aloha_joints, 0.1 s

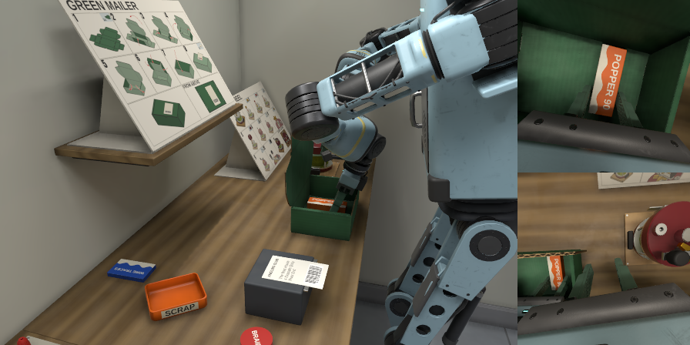R joints 77 53 -103 131 45 -75 76, 332 -212 884, 26 0 -97, 17 -98 4, 40. L joints 72 -5 -122 98 39 -77 122, 268 -63 769, 35 -1 -94, -1 -100 0, 46. Torso joints 514. Base. Camera 147 972 1286, 30 -88 -38, -95 -32 -2
[1.265, -0.087, -2.133, 1.702, 0.683, -1.345, 2.130, 0.42, 1.346, 0.933, -1.789, 2.282, 0.786, -1.313, 1.323, 0.36, 0.514, 0.000, 0.000, 0.000]

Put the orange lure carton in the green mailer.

[1.265, -0.087, -2.133, 1.703, 0.683, -1.345, 2.131, 0.47, 1.346, 0.934, -1.789, 2.282, 0.786, -1.312, 1.323, 0.36, 0.514, 0.000, 0.000, 0.000]
